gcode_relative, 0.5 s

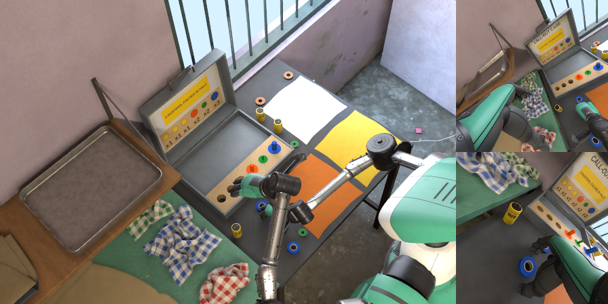R 532 23 17, 0 -1 -100, 100 -7 0, 72, tips 15 3 125, 24 90 126, 6 91 125, -10 40 66, -22 39 60. L 512 124 395, 0 0 -100, -100 0 0, 96, tips 15 12 123, 21 -106 124, 4 -106 125, -13 -107 122, -28 -104 102. Base. Camera 37 689 1751, 39 -39 -83, -80 -59 -10

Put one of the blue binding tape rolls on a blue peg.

T1 G91 G1 X0.1 Y0.0 Z-2.6 A0.0 B0.0 C0.0 S72.5
